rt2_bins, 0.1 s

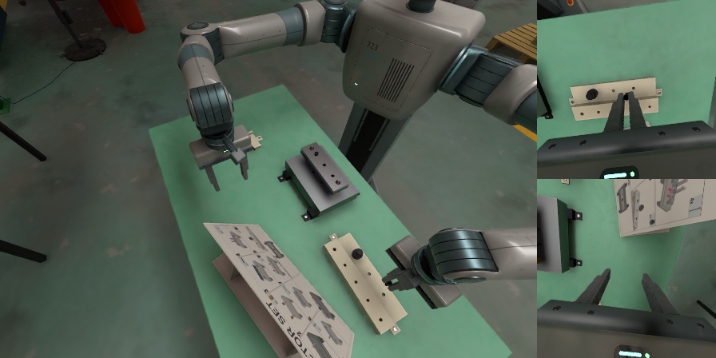R 658 -128 184, 0 0 -100, 93 -36 0, 72. L 566 344 93, 0 0 -100, 33 94 0, 10. Base. Camera 843 190 741, -39 -37 -84, -67 74 -1

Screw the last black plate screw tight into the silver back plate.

0 128 128 128 128 128 128 112 121 113 135 129 128 132 255 128 128 128
